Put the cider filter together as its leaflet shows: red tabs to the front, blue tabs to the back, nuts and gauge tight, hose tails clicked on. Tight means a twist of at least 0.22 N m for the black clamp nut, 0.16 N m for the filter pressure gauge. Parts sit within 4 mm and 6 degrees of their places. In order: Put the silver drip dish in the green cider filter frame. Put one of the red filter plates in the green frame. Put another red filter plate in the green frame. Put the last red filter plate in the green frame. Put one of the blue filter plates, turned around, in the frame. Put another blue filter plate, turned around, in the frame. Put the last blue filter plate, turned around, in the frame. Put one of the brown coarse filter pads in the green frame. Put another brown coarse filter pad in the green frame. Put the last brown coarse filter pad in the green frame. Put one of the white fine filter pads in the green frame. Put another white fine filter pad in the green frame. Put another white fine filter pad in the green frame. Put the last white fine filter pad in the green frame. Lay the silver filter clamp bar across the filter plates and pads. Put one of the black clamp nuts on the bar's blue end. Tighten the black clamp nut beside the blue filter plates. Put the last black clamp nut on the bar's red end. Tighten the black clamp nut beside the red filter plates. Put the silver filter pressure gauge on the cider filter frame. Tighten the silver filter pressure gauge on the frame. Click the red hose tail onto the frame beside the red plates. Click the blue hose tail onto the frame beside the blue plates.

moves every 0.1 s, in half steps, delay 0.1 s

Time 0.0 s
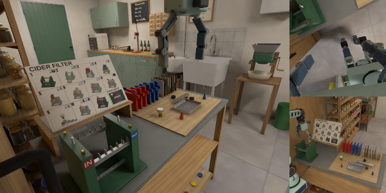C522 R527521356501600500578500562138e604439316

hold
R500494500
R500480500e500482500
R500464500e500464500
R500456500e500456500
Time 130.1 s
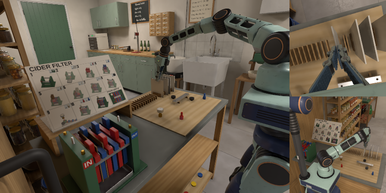C522 R521584538478596519565500576003e601492471

hold
hold
R500478500e504494499
R499454497e508482496
R496434486e507464490
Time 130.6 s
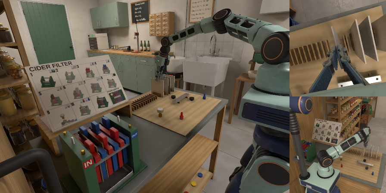C522 R521581538478596519565500576003e602490470

R491428470e507452483
R479428435500500500500e512436475
R470436402502500501500
R465444386501500503500
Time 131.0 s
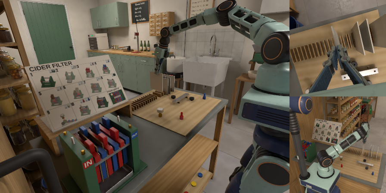C522 R518566527478595520565499576003e605476465

R463452379
R462458377e495438456
R462462377499498502500e491446457
R462466375e486446451
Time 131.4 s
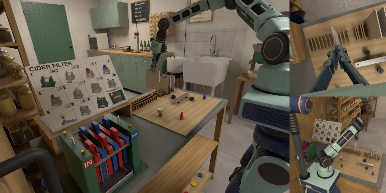C522 R510555501477595521565499576003e604460454

R462466375e480452450
R460466374499500502500e477456448
R462468377e477460448
R463468379e474466450
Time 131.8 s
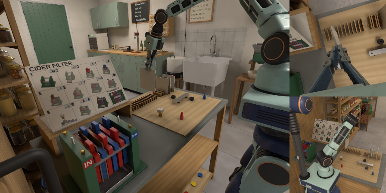C522 R502548474475594522565499576003e599450443

R462466377500500500500e472470449
R462466377501500503500e472474449
R460466374e470478449
R462468375e467482452
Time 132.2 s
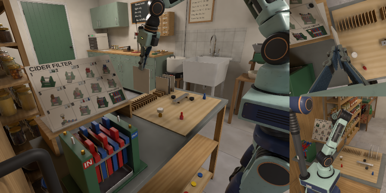C522 R493540447474594523565499576003e593444431

R464468377502498501500e464488455
R462466375e461492456
R462466377501500503500e459498458
R462466375
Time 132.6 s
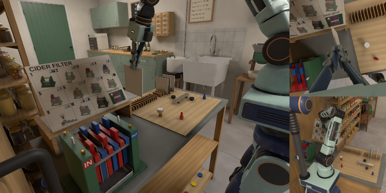C522 R485533420473593525565498576003e584442421

R464468377499500502500
R463470379
R463472379501498503500e445516455
R464476383e443522455
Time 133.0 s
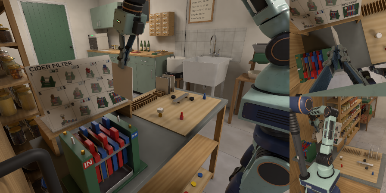C522 R477526393473593525565499576003e573445411

R467482387501500503500e443524448
R466490389e445528443
R468498391501500504500e446532439
R471510400
